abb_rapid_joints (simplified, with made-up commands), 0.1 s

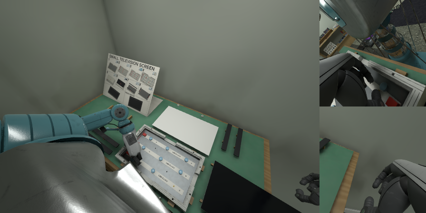R joints 67 55 -78 113 34 -58 80, 529 -210 79, 8 23 -97, 99 -13 5, 13, tips 18 28 106, 17 67 107, 6 44 75. L joints -30 49 18 129 89 -87 -81, 205 295 26, -2 -5 -100, 18 98 -5, 9, tips 17 -29 107, 18 -64 107, 6 -43 71. Torso joints 314. Base. Head 45 43. Camera 125 58 554, 52 51 -69, 71 -71 0
T_ROB_R: MoveAbsJ [66.5,55.2,-78.2,112.5,33.9,-58.2,80.5], v10, fine, tool0;
T_ROB_R: g_MoveTo 12.5;
T_ROB_R: Set_thumb [17.6,27.6,106.5];
T_ROB_R: Set_index [17.5,66.6,107.4];
T_ROB_R: Set_middle [6.3,43.7,74.6];
T_ROB_L: MoveAbsJ [-29.5,49.2,17.6,129.4,88.9,-86.7,-81.2], v10, fine, tool0;
T_ROB_L: g_MoveTo 9.2;
T_ROB_L: Set_thumb [17.5,-29.2,106.9];
T_ROB_L: Set_index [18.0,-64.0,107.5];
T_ROB_L: Set_middle [6.4,-42.8,71.2];
Set_torso [313.6];
Set_base [0.0,0.0,0.0];
Set_head [44.9,43.3];

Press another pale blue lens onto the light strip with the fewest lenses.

T_ROB_R: g_MoveTo 12.7;
T_ROB_R: Set_thumb [18.4,27.1,106.5];
T_ROB_R: Set_index [17.4,66.6,107.4];
T_ROB_R: Set_middle [6.3,43.7,74.7];
T_ROB_L: MoveAbsJ [-34.4,46.2,23.5,131.5,88.8,-85.2,-73.1], v300, fine, tool0;
T_ROB_L: g_MoveTo 9.6;
T_ROB_L: Set_thumb [17.5,-29.2,106.7];
T_ROB_L: Set_index [18.1,-64.3,107.5];
T_ROB_L: Set_middle [6.4,-43.8,74.2];
Set_base [0.0,0.2,0.0];
